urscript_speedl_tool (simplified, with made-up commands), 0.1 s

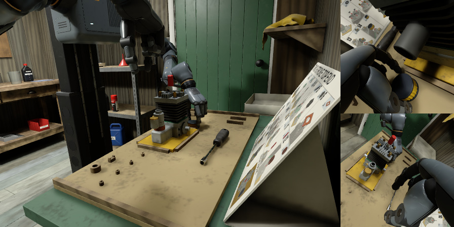R -61 16 471, 0 100 0, 49 0 87, 26, tips 17 17 124, 26 75 125, 6 44 75, -13 40 66. L 88 259 819, 0 100 0, -50 0 86, 38, tips 17 -9 123, 27 -83 125, 6 -43 75, -13 -40 66. Base. Camera 301, -1 26 96, 100 5 0

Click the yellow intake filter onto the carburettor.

right: speedl(in_tool([0.000, 0.000, 0.000, 0.00, 0.00, 0.00]), a=5)
right: rq_move(185)
right: set_thumb([0.000, 0.000, 0.000])
right: set_index([0.000, 0.000, 0.000])
right: set_middle([0.000, 0.000, 0.000])
right: set_ring([0.000, 0.000, 0.000])
left: speedl(in_tool([0.000, 0.000, 0.000, 0.00, 0.00, 0.00]), a=5)
left: rq_move(165)
left: set_thumb([0.001, -0.031, 0.000])
left: set_index([0.003, 0.029, 0.000])
left: set_middle([0.000, 0.000, 0.000])
left: set_ring([0.000, 0.000, 0.000])
set_base([0.000, 0.000, 0.00])
